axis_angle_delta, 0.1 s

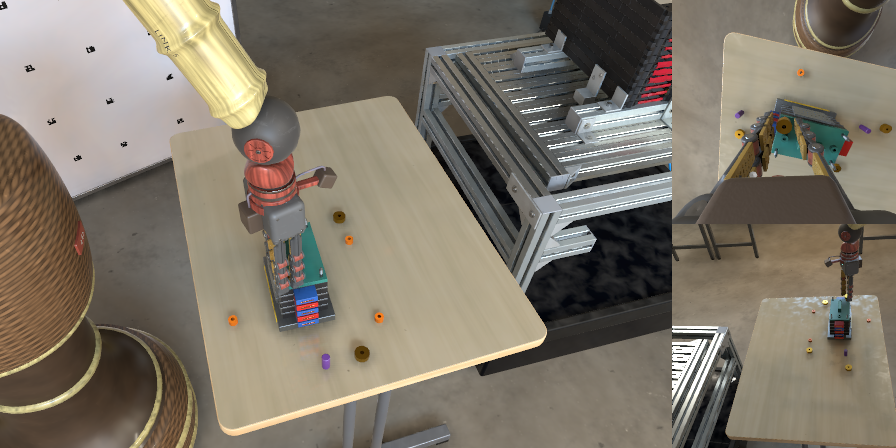R 540 -178 841, 1 0 -100, -34 94 -1, 33. Camera 512 -713 1538, 14 66 -74, 98 -20 1

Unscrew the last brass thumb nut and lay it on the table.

position: 0.1 0.0 0.0; rotation: 0.25 0.85 -0.46 0.2; gripper: 2.0
